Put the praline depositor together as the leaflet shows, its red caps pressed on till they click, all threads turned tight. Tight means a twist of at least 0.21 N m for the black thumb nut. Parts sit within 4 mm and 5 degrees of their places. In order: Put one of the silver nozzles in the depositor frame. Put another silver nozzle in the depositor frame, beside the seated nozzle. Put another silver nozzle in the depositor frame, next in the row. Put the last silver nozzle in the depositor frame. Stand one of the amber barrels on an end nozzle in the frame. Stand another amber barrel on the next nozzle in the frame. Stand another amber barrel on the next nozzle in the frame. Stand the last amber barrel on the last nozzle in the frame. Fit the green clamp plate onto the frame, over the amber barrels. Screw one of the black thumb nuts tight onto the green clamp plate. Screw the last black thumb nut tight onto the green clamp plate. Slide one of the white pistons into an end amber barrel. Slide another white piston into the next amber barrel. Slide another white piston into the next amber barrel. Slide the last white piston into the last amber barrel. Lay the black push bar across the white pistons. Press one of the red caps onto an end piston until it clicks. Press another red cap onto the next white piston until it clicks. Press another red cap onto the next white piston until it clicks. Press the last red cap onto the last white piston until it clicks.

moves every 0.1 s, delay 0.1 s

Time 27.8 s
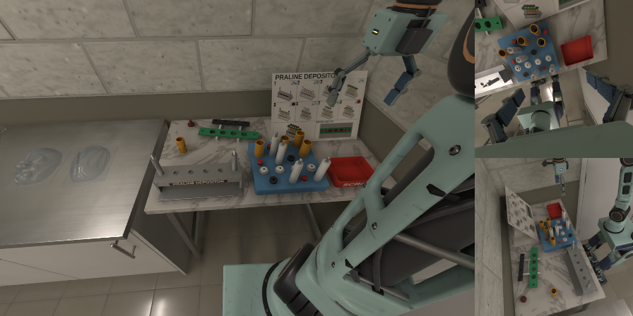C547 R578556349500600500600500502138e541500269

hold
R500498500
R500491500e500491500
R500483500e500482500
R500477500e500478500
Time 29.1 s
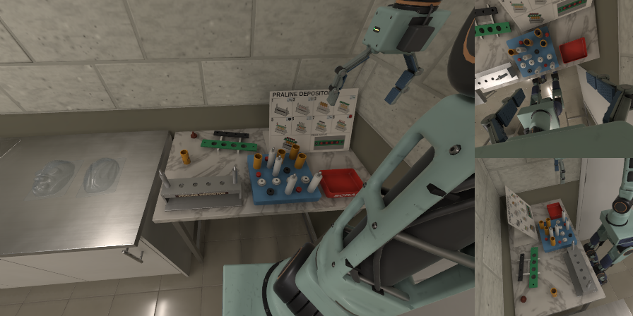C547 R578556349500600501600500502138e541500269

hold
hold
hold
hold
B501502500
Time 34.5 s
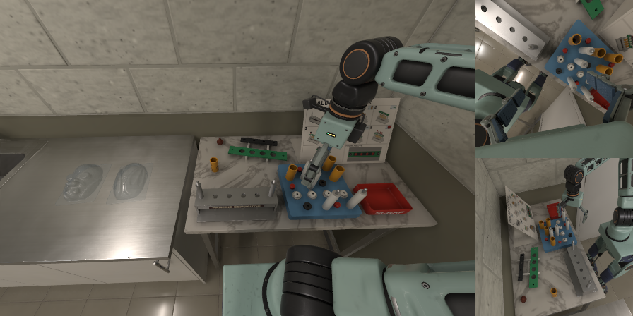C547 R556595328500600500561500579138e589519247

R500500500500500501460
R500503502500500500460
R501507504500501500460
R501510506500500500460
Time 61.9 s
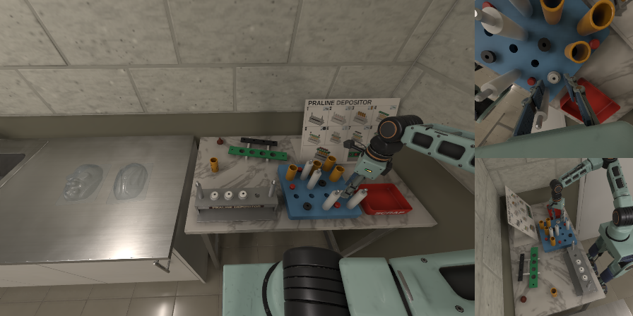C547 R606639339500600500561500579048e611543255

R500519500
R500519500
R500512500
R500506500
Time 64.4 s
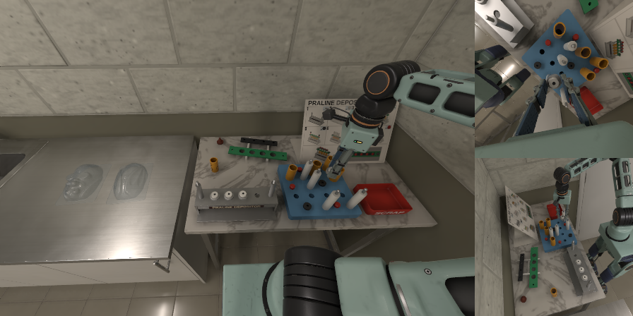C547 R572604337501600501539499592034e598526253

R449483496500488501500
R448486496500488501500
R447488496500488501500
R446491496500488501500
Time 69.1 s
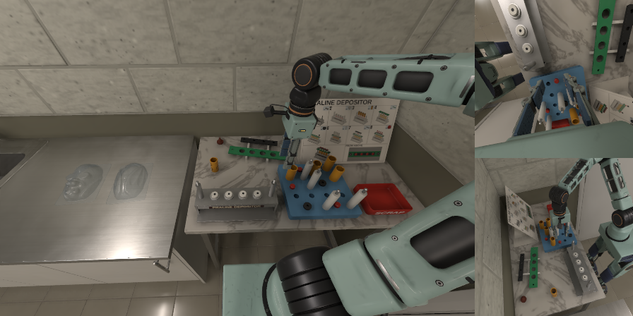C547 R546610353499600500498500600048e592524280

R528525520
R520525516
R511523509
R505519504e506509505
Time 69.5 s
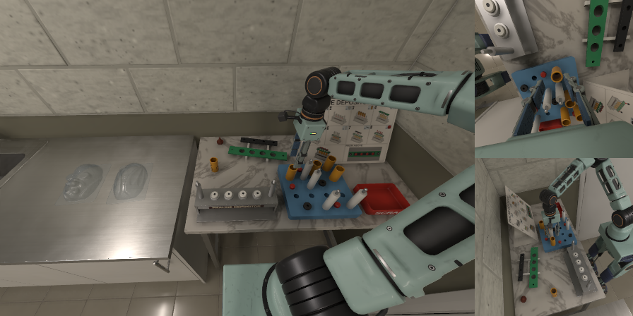C547 R556621361499600499498501600048e595530285

R501511501
R500505500501500500500
hold
hold
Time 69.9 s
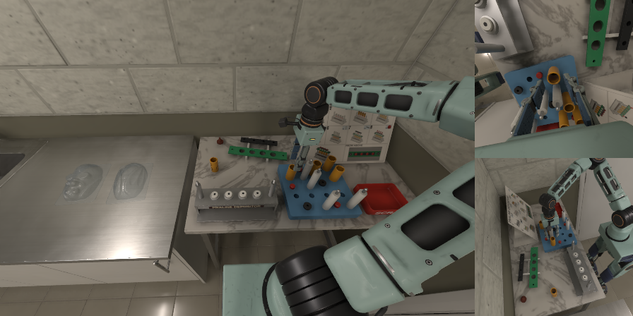C547 R557625361500600500498500600048e597532286

hold
R499509500
R500519500
R500522500
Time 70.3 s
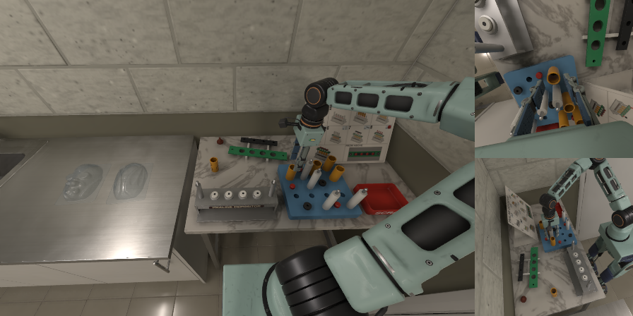C547 R557628361500600501498499600048e597533287

R500518500
R500513499
R500510500
hold
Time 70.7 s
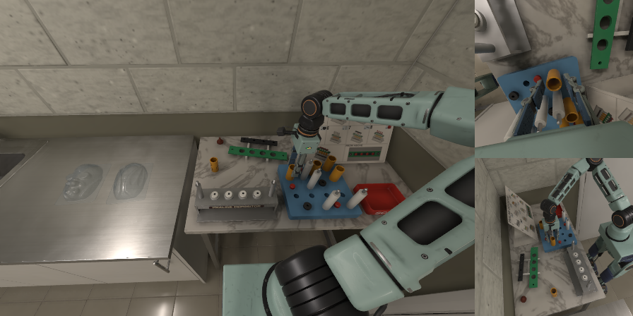C547 R557635361500600500498500600048e598535289

hold
R500500500
R500500500500500500481
hold
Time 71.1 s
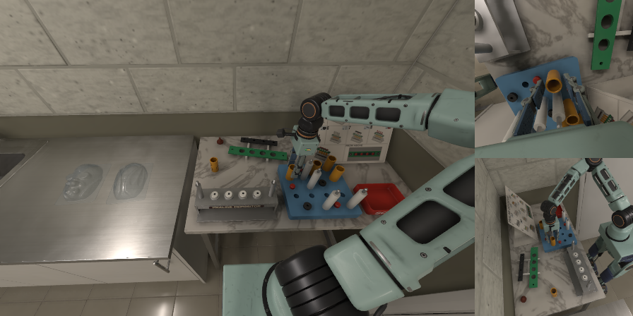C547 R557636361500600501498499600048e598535289

hold
hold
hold
hold
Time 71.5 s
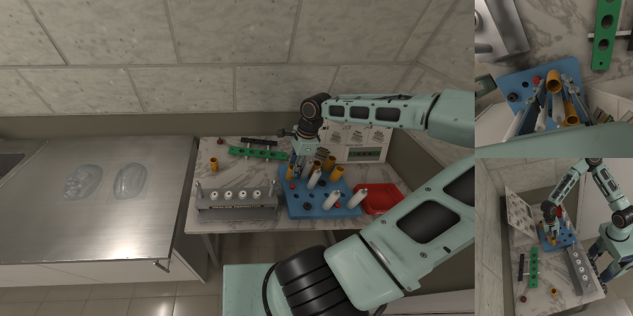C547 R557636361500600501498499600035e598535289

R499493499500500500492
R498481499e498494495
R489472495e495489493
R475468490e488484494
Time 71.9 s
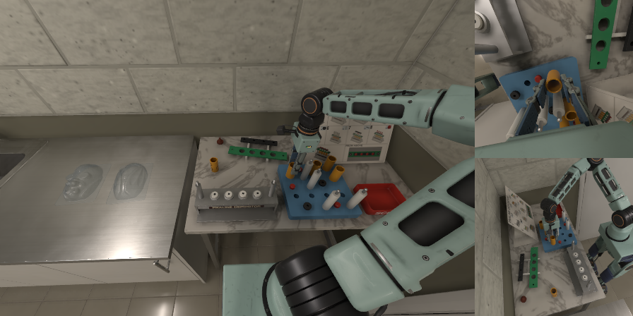C547 R555629360499600501498499600034e596532287

R462470485e483481497
R456476483e481482500
R454482482e481484503
R453485482e481486505
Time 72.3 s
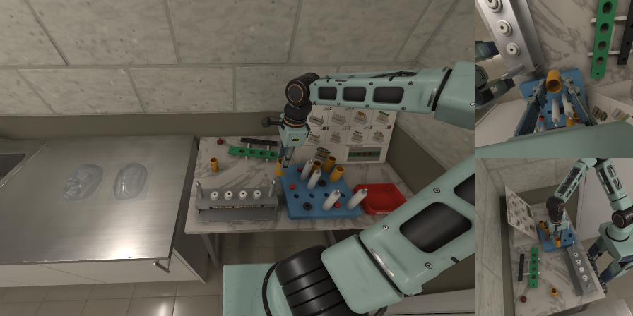C547 R537618353500600501498499600034e588524286

R453488482e480487507
R452490481e478488508
R452491482
R452492482
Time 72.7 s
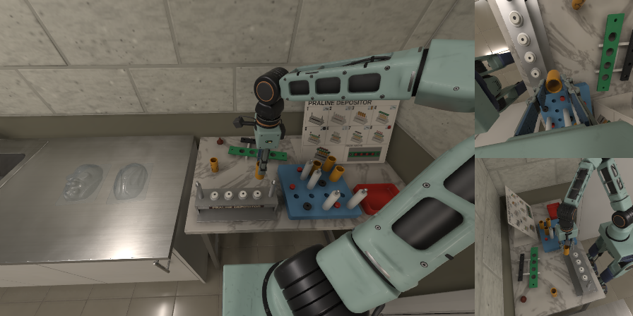C547 R515613345500600501498499600034e578518289

R452493482
R451494482
R452497482
R453500482e470494514
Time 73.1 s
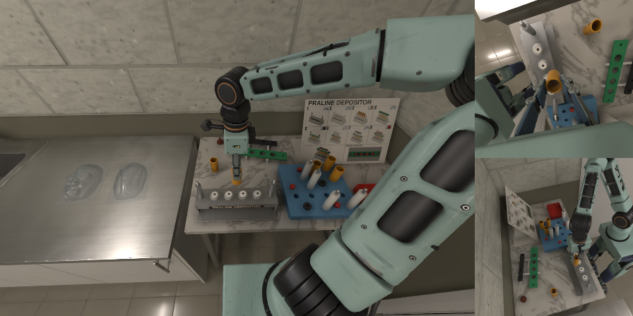C547 R494610337500600501498499600034e565512293

R458506484
R470513489
R481517493
R492516497
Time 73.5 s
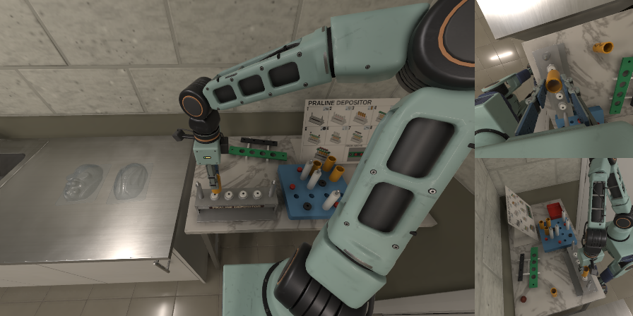C547 R480615332500600500498500600034e554511299

R499512500
hold
hold
hold
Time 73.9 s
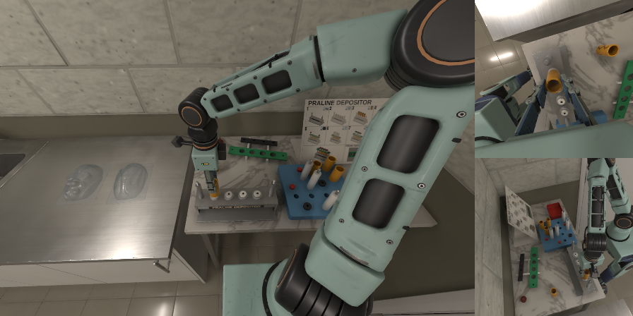C547 R479618332499600500498500600034e553512300

R500502500
R499505500
R499508500499500500500
R500509500
R500507500
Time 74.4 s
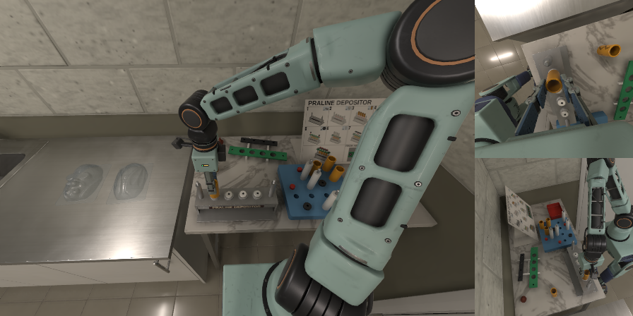C547 R479621332500600500498500600034e552513302

hold
hold
hold
R500500500500500500513
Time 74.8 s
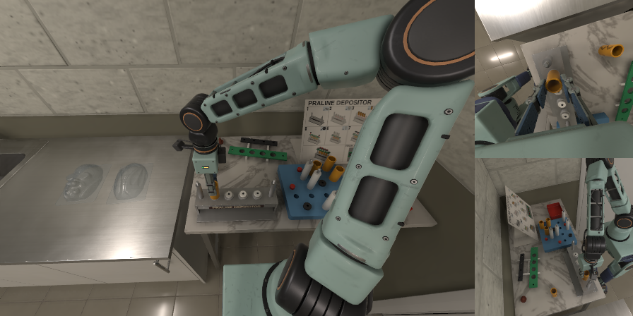C547 R479622332499600500498500600034e552513302

hold
hold
hold
R500493500
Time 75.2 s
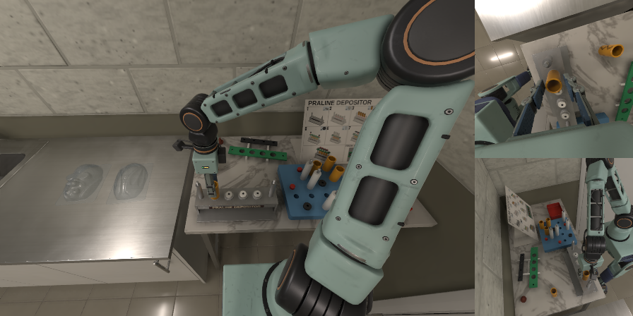C547 R479622332499600500498500600047e552513302

R500481500
R507470502
R519465506e521498483
R532469511500500500503
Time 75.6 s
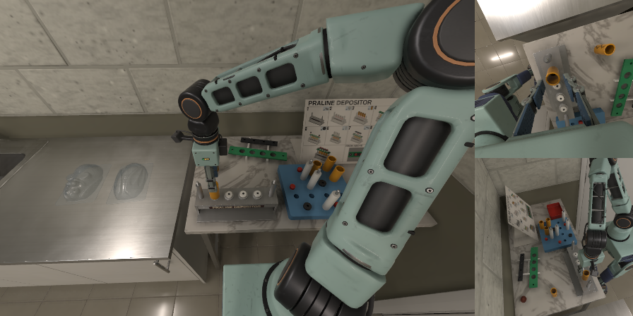C547 R483610333499600500498500600047e558511296

R542479515
R547488516
R549492517
R550495517
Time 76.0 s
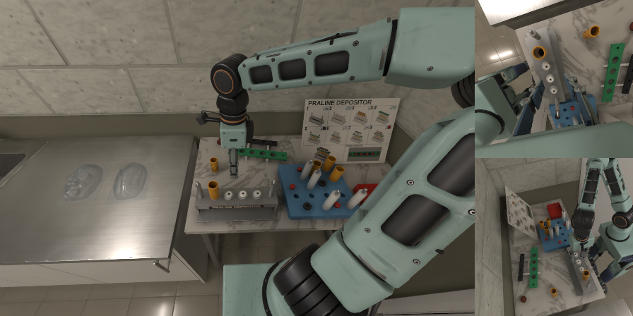C547 R502603340499600500498500600050e572514289

R551497517
R550498517
R550499518
R550501517
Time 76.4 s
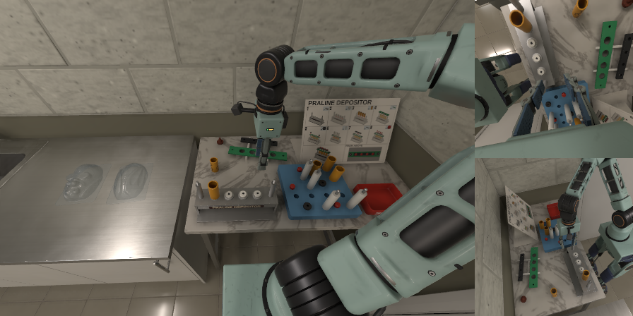C547 R524602347498600500498500600050e584520283

R550501517e520514493
R550502517e519515494
R551503518e517514495
R549505517e515513496
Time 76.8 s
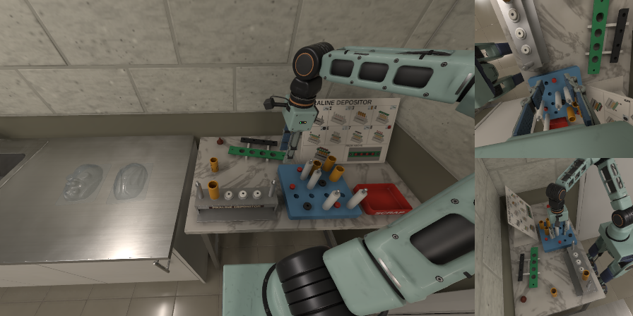C547 R547603354499600500498500600050e594526280

R548507516e513513498
R549509517e513514500
R549512517e512515501
R545517516e512516503
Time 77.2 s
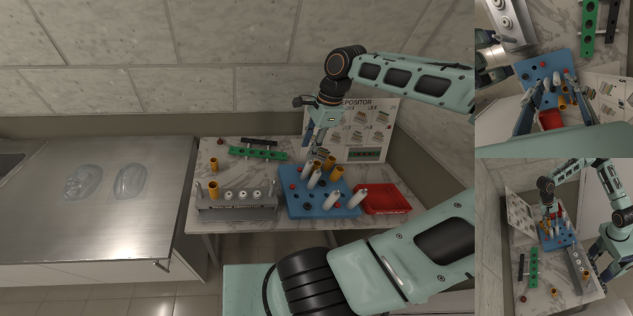C547 R568607361499600500498500600050e600533280

R541523515e512518505
R532528512e511517505
R520530507e509515505
R509526504e506511504
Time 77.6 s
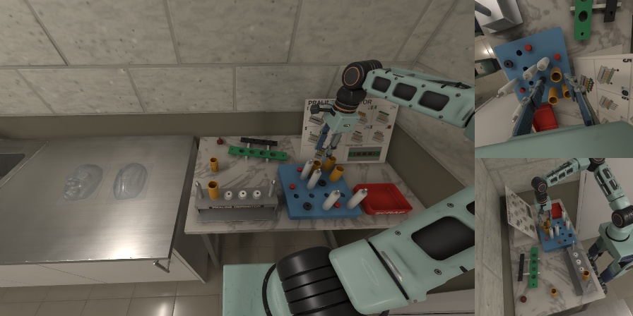C547 R583619366499600499498501600050e605541282

R503520502e504507503
R500513500e502504501
Re501501500
hold
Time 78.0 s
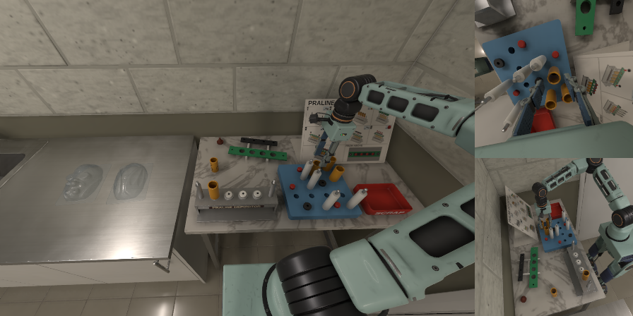C547 R584625367499600500498500600050e606543283

hold
hold
R500509500
R500519500500500499500
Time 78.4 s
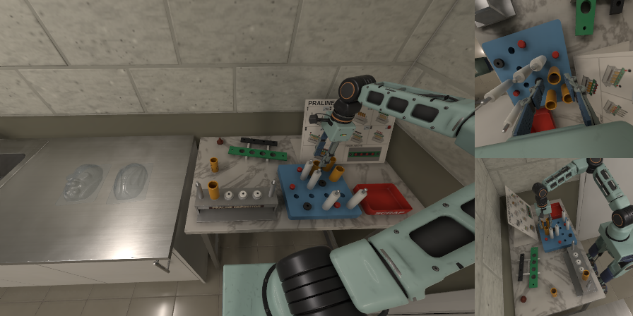C547 R584627367500600500498500600050e607544283

R500522501
R500518501
R500514500e504509501
R500510500
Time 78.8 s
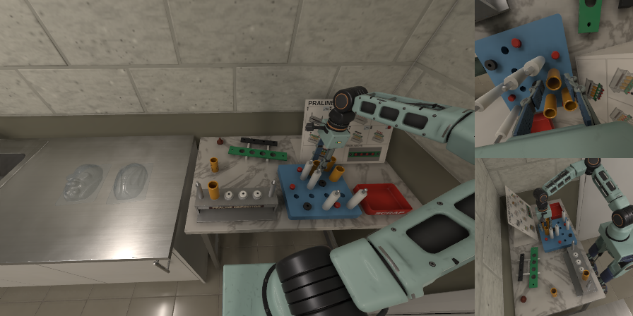C547 R584635367500600500498500600050e608547285

R500505500
hold
hold
R500500500500500500479
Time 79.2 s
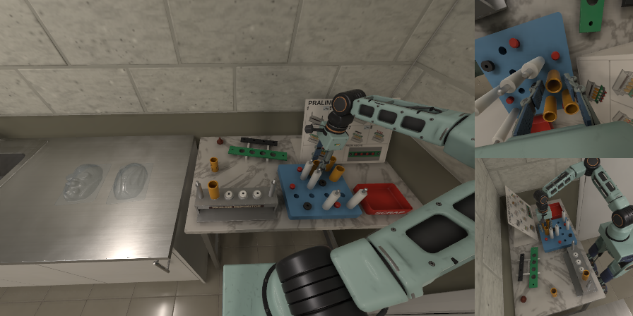C547 R584636367500600500498500600050e608547285

hold
hold
hold
hold
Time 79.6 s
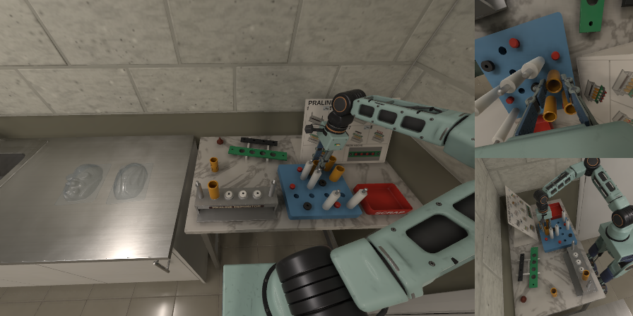C547 R584636367500600500498500600035e608547285

hold
R500498500500500500492
R500487500
R500472500
R500458500e493484493
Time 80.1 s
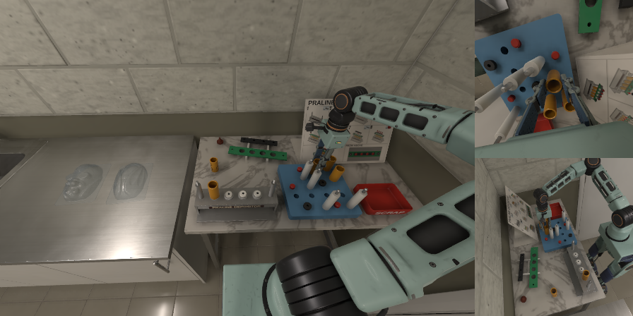C547 R584630367500600500498500600035e607544283

R500450499e492482493
R498447498e489480494
R493449497e487480495
R481453493e486480495
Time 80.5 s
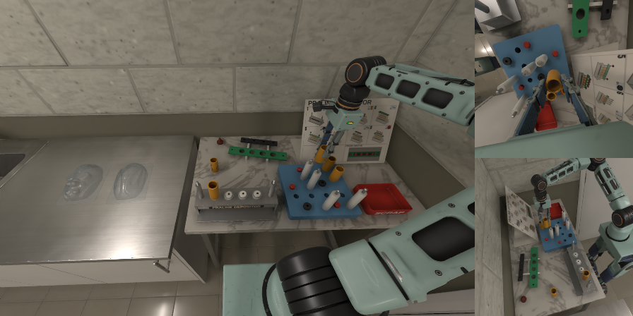C547 R582607366500600500498500600035e602536280

R470462489
R459478484
R452491482
R450501481e490488497
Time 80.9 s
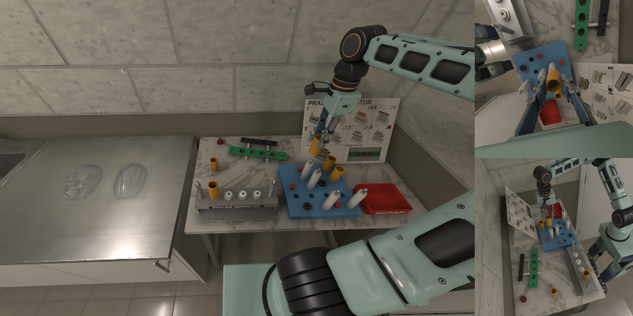C547 R565596360501600500498500600035e595527277

R450507481e492492499
R451510481
R450510481
R450509481
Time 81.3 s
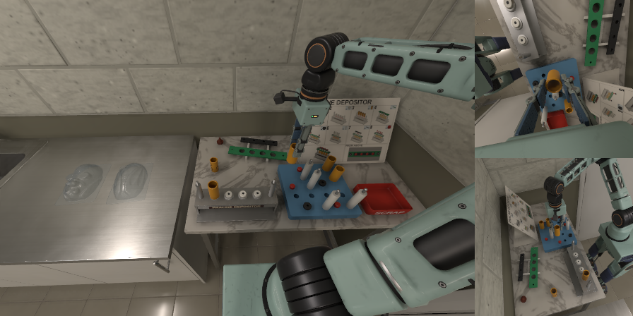C547 R543600351501600500498500600035e590522278

R451509481
R450510481
R450511481
R450511481
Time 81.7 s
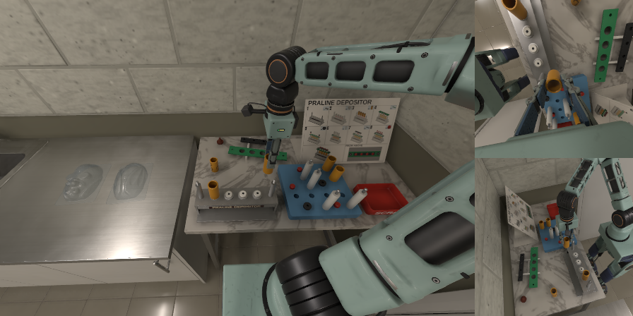C547 R521604343501600500498500600035e581517282

R452511481
R453513482e476492516
R454515483
R462517486
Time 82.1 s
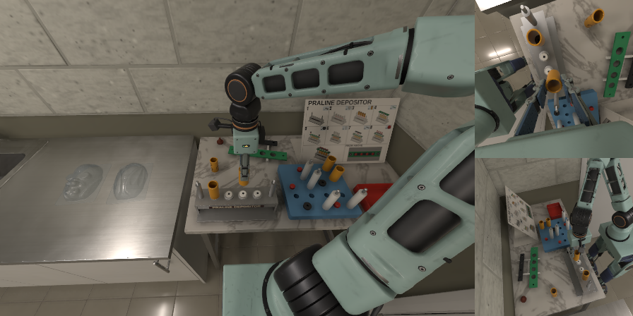C547 R500610335501600500498500600035e569512288

R472518489
R485517495
R495515498
R500509500
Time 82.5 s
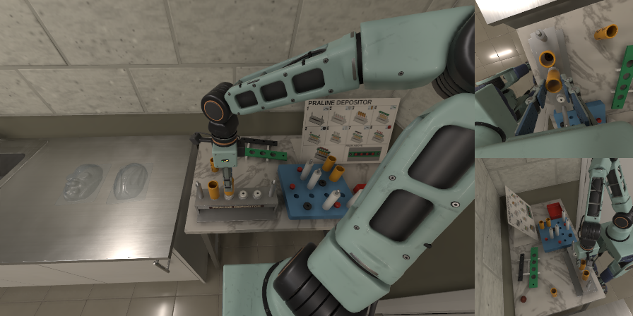C547 R492618332501600500498500600035e562511293

hold
hold
hold
R500502500
R500505501500499501500
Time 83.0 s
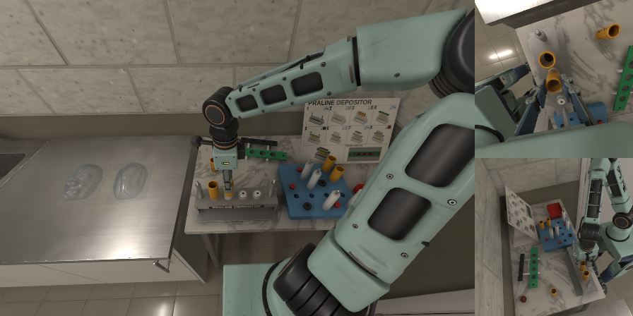C547 R492619332500600500498500600035e561511293

R500508501
R500509500500500500500
R500506499
hold
